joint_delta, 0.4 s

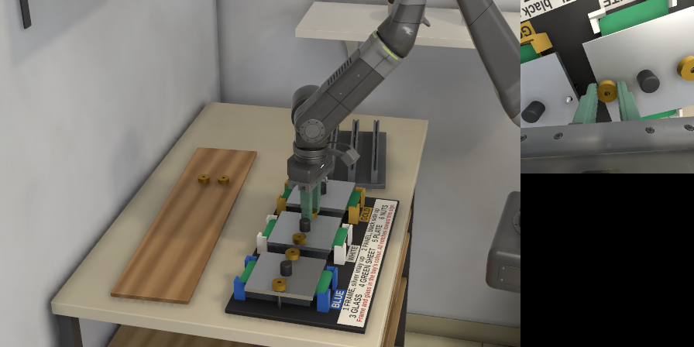R joints -21 45 93 0 42 26, 526 106 66, 0 0 -100, 9 100 0, 24. Torso joints 469. Base. Camera 17 1526 948, 35 -81 -47, -92 -39 -2

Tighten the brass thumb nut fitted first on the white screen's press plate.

R500500499500503992476
